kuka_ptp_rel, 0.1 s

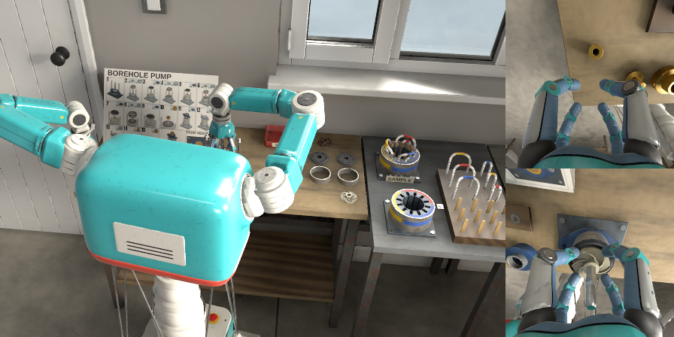R joints 100 33 -81 98 -82 82 25, 421 -24 124, 1 1 -100, -49 -87 -2, 50, tips 0 -29 123, 32 0 123, 0 34 122, -31 0 123. L joints 81 109 -96 138 -92 64 6, 287 418 60, -1 0 -100, 79 -62 0, 42, tips 0 28 123, 27 0 123, 0 -28 123, -27 0 123. Torso joints 325. Camera -933 -469 1247, 74 18 -65, 25 -97 2

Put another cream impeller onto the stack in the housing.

R: GRIP(50.5)
R: SET_thumb({thumb_x 0.0, thumb_y -3.7, thumb_z 1.1})
R: SET_index({index_x 5.6, index_y 1.0, index_z 1.0})
R: SET_middle({middle_x 0.0, middle_y 4.6, middle_z 0.5})
R: SET_ring({ring_x -5.7, ring_y 1.0, ring_z 1.1})
L: GRIP(42.4)
